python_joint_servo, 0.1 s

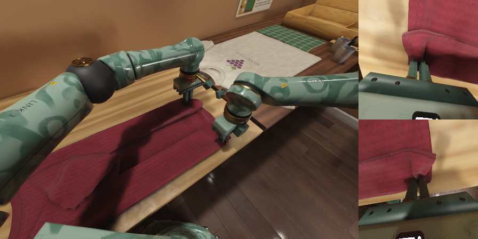R joints 107 35 -106 116 -121 91 15, 451 -125 16, 0 0 -100, 63 -78 0, 8. L joints 98 1 -91 52 117 -102 -59, 624 14 17, 1 0 -100, -62 78 -1, 7. Torso joints 211. Base. Head 6 53. Camera 197 7 436, 60 6 -80, 10 -99 0
right.servo_j([1.871, 0.605, -1.849, 2.019, -2.106, 1.583, 0.265])
right.gripper.move(0.008)
left.servo_j([1.705, 0.017, -1.596, 0.900, 2.040, -1.775, -1.027])
left.gripper.move(0.007)
torso.move(0.211)
base.move(0.000, 0.000, 0.000)
head.move(0.101, 0.921)

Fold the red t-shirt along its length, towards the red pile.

right.servo_j([1.864, 0.601, -1.850, 2.018, -2.106, 1.581, 0.268])
right.gripper.move(0.007)
left.servo_j([1.700, 0.019, -1.595, 0.895, 2.044, -1.777, -1.034])
